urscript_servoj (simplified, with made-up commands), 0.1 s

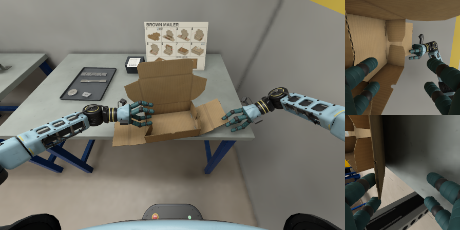R joints 76 55 -105 63 -32 76 -113, 481 -271 904, -15 77 -63, 12 -62 -78, 62, tips 18 -39 131, 19 39 131, -19 39 131, -19 -39 131. L joints 46 57 -71 92 -24 42 -102, 494 98 966, 20 -95 -22, 5 -22 97, 63, tips 19 39 131, 19 -40 131, -19 -40 131, -19 39 131. Torso joints 740. Base. Head 0 52. Camera 124 -3 1433, 62 0 -79, 0 -100 0
right: servoj([1.3321, 0.9645, -1.8347, 1.0982, -0.5521, 1.3278, -1.9786])
right: rq_move(114)
right: set_thumb([0.018, -0.039, 0.131])
right: set_index([0.019, 0.039, 0.131])
right: set_middle([-0.019, 0.039, 0.131])
right: set_ring([-0.019, -0.039, 0.131])
left: servoj([0.8084, 0.9979, -1.2398, 1.6056, -0.4151, 0.7392, -1.7796])
left: rq_move(112)
left: set_thumb([0.019, 0.039, 0.131])
left: set_index([0.019, -0.040, 0.131])
left: set_middle([-0.019, -0.040, 0.131])
left: set_ring([-0.019, 0.039, 0.131])
set_torso([0.740])
set_base([0.000, 0.000, 0.0000])
set_head([-0.0011, 0.9088])

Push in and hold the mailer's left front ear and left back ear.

right: servoj([1.3348, 0.9592, -1.8351, 1.0920, -0.5537, 1.3300, -1.9744])
right: rq_move(119)
right: set_thumb([0.018, -0.036, 0.131])
right: set_index([0.019, 0.036, 0.131])
right: set_middle([-0.019, 0.036, 0.131])
right: set_ring([-0.019, -0.036, 0.131])
left: servoj([0.7997, 0.9841, -1.2391, 1.5720, -0.4121, 0.7624, -1.7978])
left: rq_move(76)
left: set_index([0.019, -0.056, 0.129])
left: set_middle([-0.019, -0.066, 0.126])
left: set_ring([-0.019, 0.040, 0.131])
set_torso([0.739])
set_base([0.000, 0.000, 0.0002])
